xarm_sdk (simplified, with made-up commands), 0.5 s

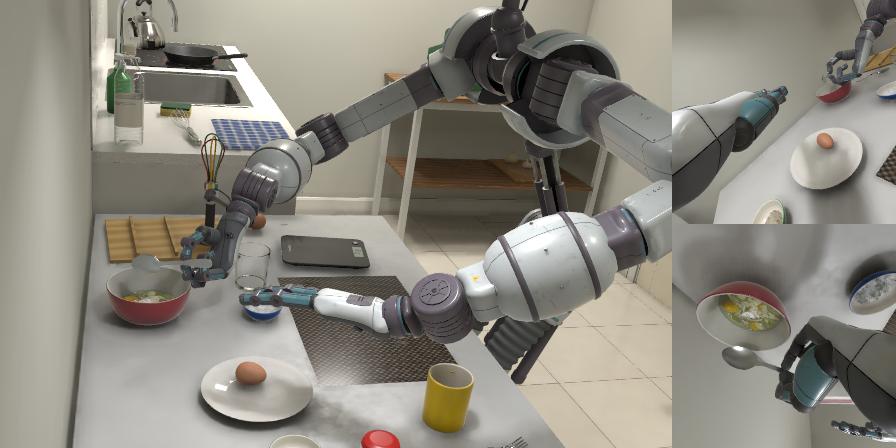R 805 224 140, 70 71 9, -15 27 -95, 0, tips 24 44 133, 28 67 135, 9 55 81. L 614 552 140, 43 -20 -88, -80 37 -48, 35, tips 73 -128 92, 38 -177 119, 6 -190 125. Base. Camera 853 1611 808, -23 -90 -37, -97 20 11
right.set_servo_cartesian([805.0, 223.7, 139.7, -84.7, 17.6, -43.3])
right.set_gripper_position(0)
right.move_thumb(24.1, 44.0, 133.3)
right.move_index(27.9, 66.6, 135.4)
right.move_middle(8.6, 54.8, 80.8)
left.set_servo_cartesian([614.3, 551.9, 140.2, -151.4, 0.1, -114.9])
left.set_gripper_position(252)
left.move_thumb(72.7, -127.9, 91.7)
left.move_index(37.8, -177.4, 119.1)
left.move_middle(6.0, -189.7, 125.5)
base.move(0.0, 0.0, 0.0)

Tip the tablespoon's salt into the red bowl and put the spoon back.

right.set_servo_cartesian([805.2, 223.5, 139.8, -84.6, 17.5, -43.3])
right.move_thumb(24.5, 47.7, 131.6)
right.move_index(28.6, 62.7, 133.4)
right.move_middle(8.6, 54.9, 81.2)
left.move_thumb(72.9, -127.7, 91.8)
left.move_index(37.7, -176.6, 119.6)
left.move_middle(5.8, -189.1, 125.9)
base.move(-0.1, 0.2, 0.0)
